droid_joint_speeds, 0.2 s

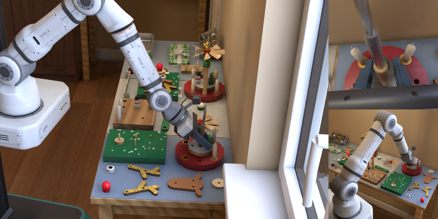R joints 3 42 109 -33 -19 -159, 724 7 58, 71 15 -69, 21 -98 1, 33. Torso joints 437. Camera 940 -1465 1052, -21 84 -51, 97 25 2

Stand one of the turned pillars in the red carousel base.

[0.07, -0.40, 0.48, -0.07, -0.06, 0.02, 0.70, -0.001]
